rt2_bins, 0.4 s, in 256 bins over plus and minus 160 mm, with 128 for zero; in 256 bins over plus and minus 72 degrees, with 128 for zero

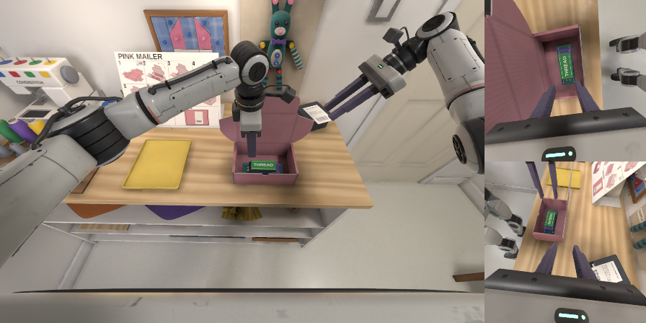R 613 -282 210, -1 61 -79, 100 -3 -3, 40. L 523 -31 144, 10 -7 -99, -99 2 -10, 50. Base. Head 0 52. Camera 145 0 550, 61 0 -79, 0 -100 0

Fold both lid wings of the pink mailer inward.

0 128 128 128 128 128 128 176 143 199 171 112 127 128 167 128 128 128 128 128
